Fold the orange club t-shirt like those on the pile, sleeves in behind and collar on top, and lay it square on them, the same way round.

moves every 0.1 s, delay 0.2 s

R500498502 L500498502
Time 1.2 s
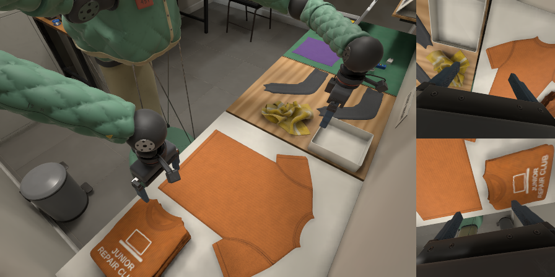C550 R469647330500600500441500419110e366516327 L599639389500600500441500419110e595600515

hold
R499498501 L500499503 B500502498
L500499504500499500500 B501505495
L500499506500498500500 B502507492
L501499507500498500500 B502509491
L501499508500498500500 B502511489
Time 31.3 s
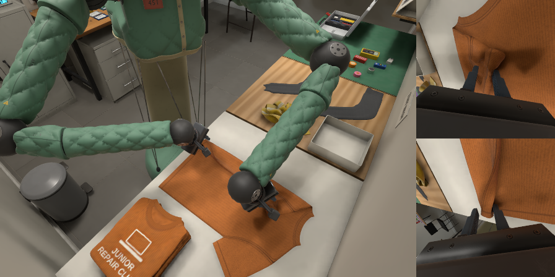C550 R497692401534583545451556434032e355627359 L552692338550584520422554468032e597606424

R490494488495500504500 L485494496498500505500
R491493489495500504500 L487493496498500505500
R492492491495500504500 L488492497498500505500
R495492493496500503500 L491491498498500504500
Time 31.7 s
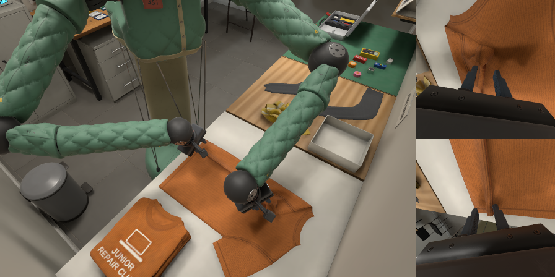C550 R493691396530587539448549430035e354623358 L546690335544588518419548467036e595607422

R497495497498500502500 L495494499
R499497500499500501500
hold
hold
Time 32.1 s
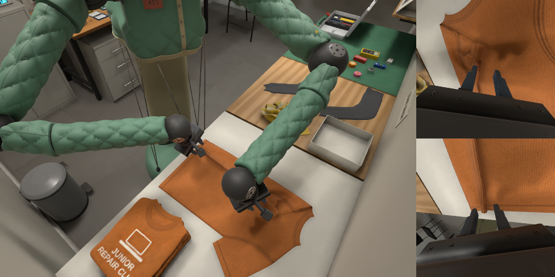C550 R490688392526590534446543428035e353620356 L542688333539591516416542466036e595607422

R500499501 L502496505500499501500
R500499500 L505493509499498502500
R499499499499500501500 L509493514498497503500
R497498497498500501500 L513495518498497504500e515500514
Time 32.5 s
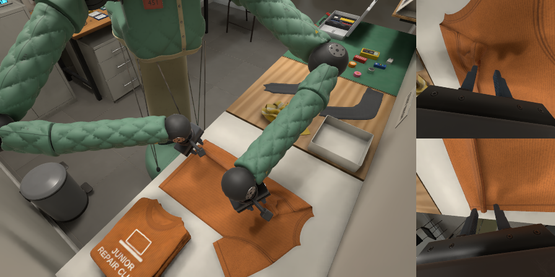C550 R490688392526591534446542428035e353620356 L542687334539591516416542465036e596607423

R496498495498500502500 L515496521498496504500
R495498494498500502500 L515497523498496505500
R494498492497500502500 L517500526498495505500
R492498491497500502500 L518501526497495505500
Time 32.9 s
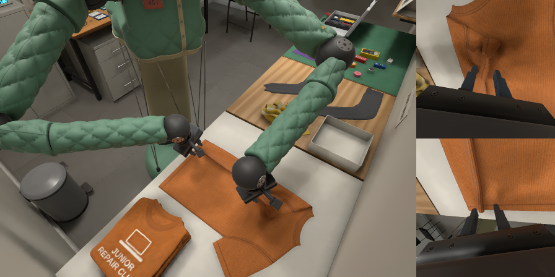C550 R489688390524592532445540427035e352619356 L546685340533593515416537460036e604606430

R491498490497500502500 L517504525497495505500
R491498490497500503500e499492497 L515507523498495505500
R490498488496500503500 L513510519498496505500
R490497487496500503500 L509512515498497504500
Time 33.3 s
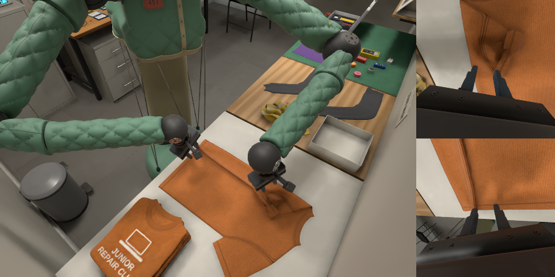C550 R486687386522593528444536425035e350616356 L553687351525596513416528453036e614608444

R489498486496500503500 L505513510498497503500e503507508
R488499485495500503500 L502510504499497502500
R487499485495500504500 L497506499
R488499485496500504500 L492501496
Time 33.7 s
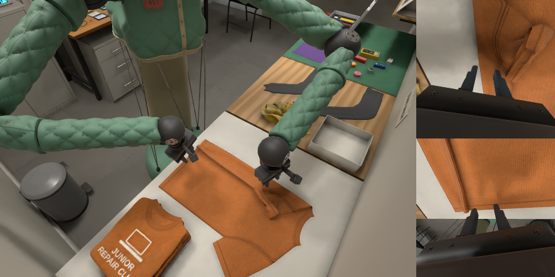C550 R481687380517596523443529423035e348613355 L558692358519598511418522448036e619611452

R488499485496500503500 L489499495
R488500486495500503500 L488499494
R488500486495500504500 L487498493
R488500485495500504500e500491497 L486498492
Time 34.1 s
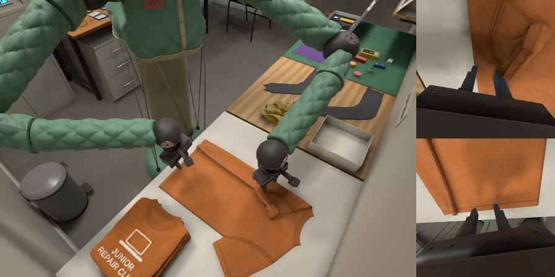C550 R476687373512598517441521422035e346610355 L555694356517598512418521446036e617612451

R489500486496500503500e499492498 L487499492
R489500486496500503500 L486499492
R490501489496500503500 L487499493
R491500489496500503500 L488499494
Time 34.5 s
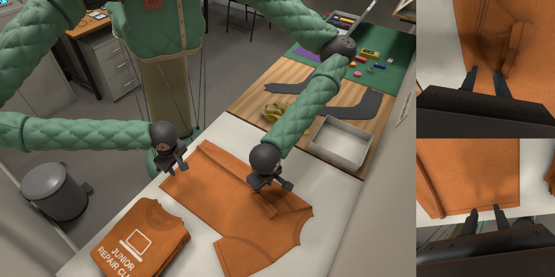C550 R471688366508599510440512421035e344606355 L549694352518598512418521446036e613613446

R492500490497500503500 L489499494
R493500491497500502500 L491498494
R493500492497500502500 L492495493
R494500493497500502500 L491491492
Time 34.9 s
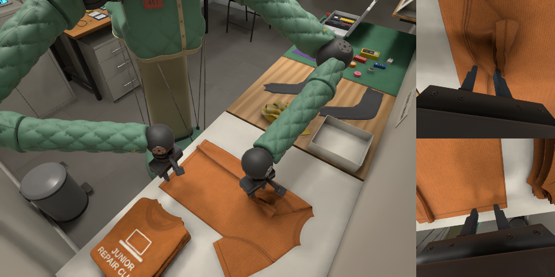C550 R467689361503600505440506420035e342605355 L544694349518598512418521446036e609615441

R496500495 L489488490e489496485
R497500496499500501500 L489486490e489495484
R498499498499500501500 L490485491e490496486
R499499500 L492487494
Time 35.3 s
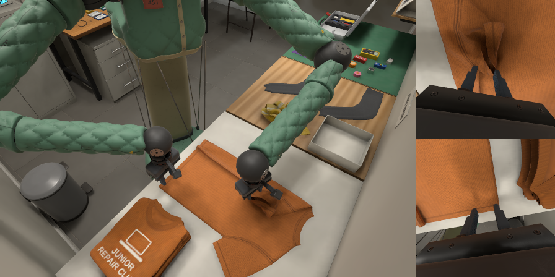C550 R464689357501600501440502420035e341604355 L540691345518598512418521446036e606614437

L496492497
hold
hold
L498498496499501501500
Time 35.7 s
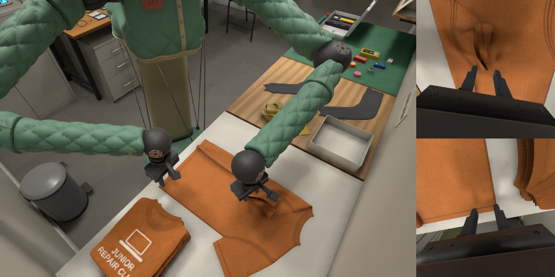C550 R463690356500600501440501420035e341604355 L536687341518598512418521446036e604612433

L495497490
L491496483499502501500
L488496478499503502497
L486496472499503502500
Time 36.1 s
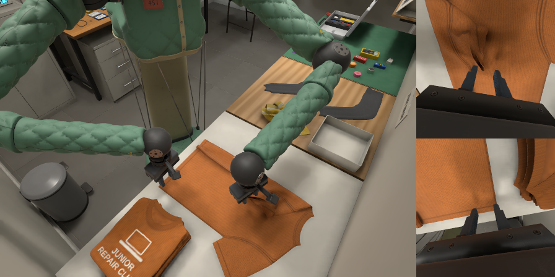C550 R463690356500600501440501420035e341604355 L535686338517598511417520447036e603612432

L485497467498504503500
L483497463498504503500e468500473
L482498462498504503497e466497472
R500498501 L481500462498505503500
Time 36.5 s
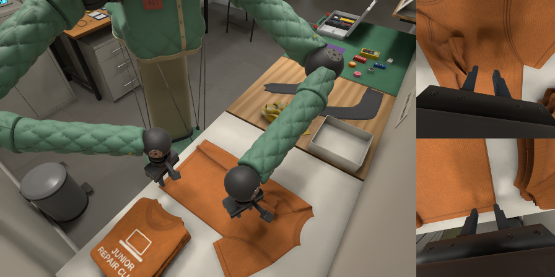C550 R463690356500600501440501420035e341604355 L528686324514599509414516451033e595612424

L482502462498505503500
L482502463497504503500
L484503467497504503500
L486504472498504502500
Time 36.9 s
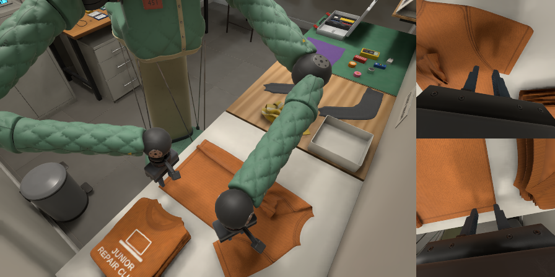C550 R463690356500600501440501420035e341604355 L520686307509599506410511457030e581611413

L488504476498503502500
L491502482
L495501489499501501500
L498500495
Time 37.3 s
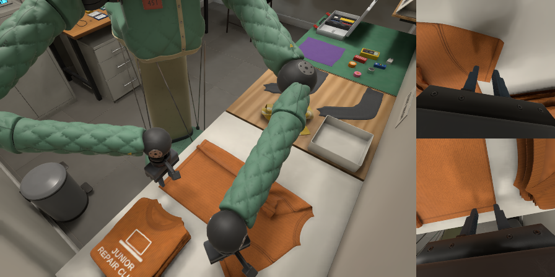C550 R463690356500600501440501420035e341604355 L514689294506600503408507461030e568612406

hold
hold
L500498501
L500499501
R500501501 L500501501
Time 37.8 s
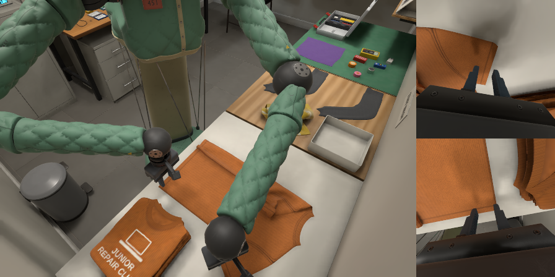C550 R463689356500600501440501420035e341604355 L513689292506600503408506462030e564612404

R500504500499500500497 L501504501
R500508500 L500507501
R499511500 L500510502
R499512500 L500512502e485505495
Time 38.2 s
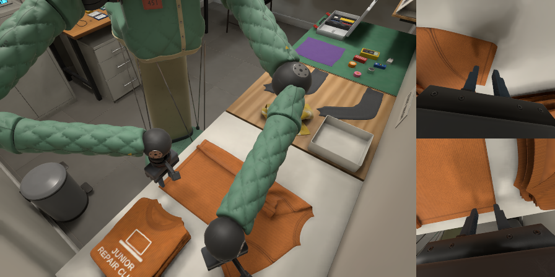C550 R463691356500600500440500420035e341604356 L513690291506600503408506462030e564613404

R499512500 L500512501
R499510500 L500508500
R499506500 L500505501
R500501501500500500496 L500501502
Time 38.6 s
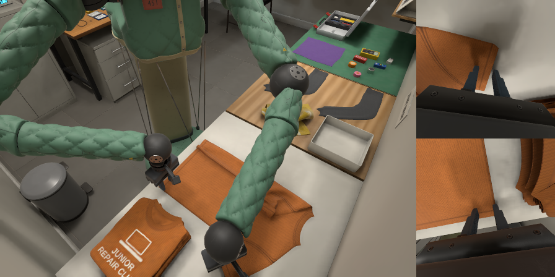C550 R463696355500600500440500420032e341607356 L513696291506600503408506462030e562614404

hold
hold
hold
hold
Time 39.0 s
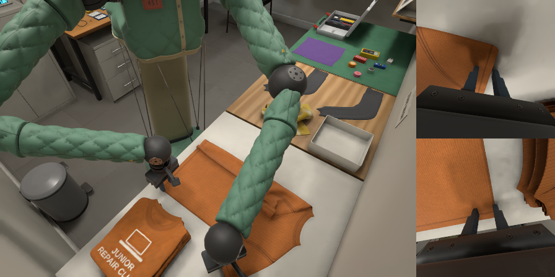C550 R462698355500600500440500420029e341608356 L513698291506600502408506462030e561615404

hold
R501501502500500501494 L501499502500501500495
R501501503500500501490e506500497 L502499502500501500490
R502501503 L503499503
R502501504499500500494 L503499503500499500492
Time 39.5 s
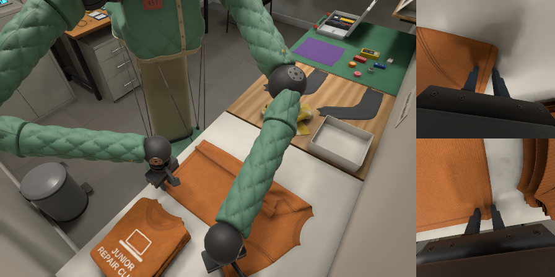C550 R462698355500600501440500420023e341608356 L513698291506600503408506462026e561615404

R502501504 L503499503
R502501504500500500497 L503499502499500500497
R503501505 L504499502
R503501505500500500497 L504499503500500500497
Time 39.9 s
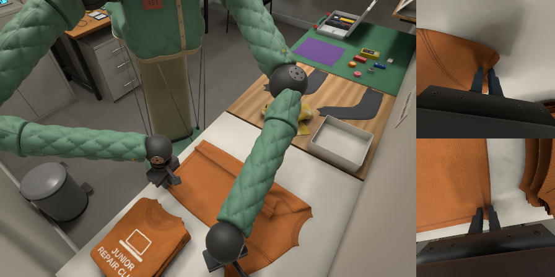C550 R463698356500600500440500420013e342607356 L514698292506600503408507462013e562615404

L504499503
R502501504 L503499502500500500504
L502499502500500500495
hold
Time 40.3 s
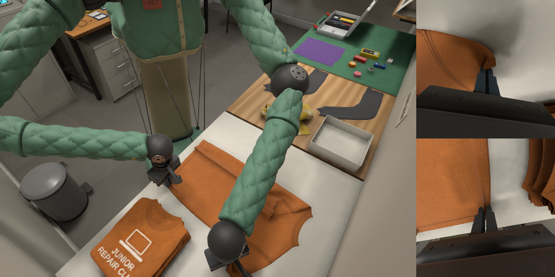C550 R464698357500600500440500420005e342608356 L515698292506600502408507462004e563615405

hold
hold
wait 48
R501500502 L501496502500499501500
R501498502499500501500 L501492502499499501500
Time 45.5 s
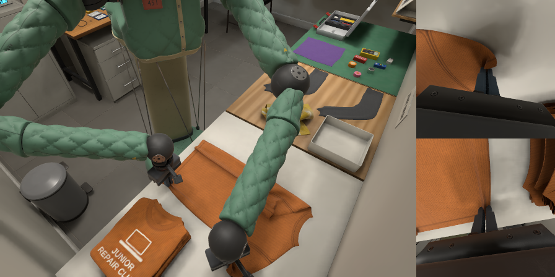C550 R464698357500600500440500420005e343608356 L515698293506600502408507462003e564615405

R501496502 L501488502498498501500
R502495503499500501500 L501486502498498501500
R501494503499500501500 L502484503499497501500
R501493503498500501500 L503482505498496502500
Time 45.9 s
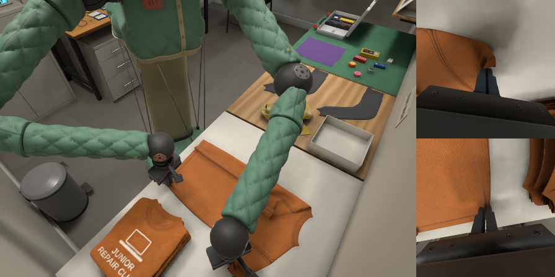C550 R464697357499600499440499420005e343608355 L516695293505600501409505460003e566615406

R502492503498500502500 L504481506497495502500
R503492504498500502500 L505481508497495502500e508496503
R503492504497500502500 L507480510497494503500e512496505
R503492504496500502500 L508479511497493504500e515498508
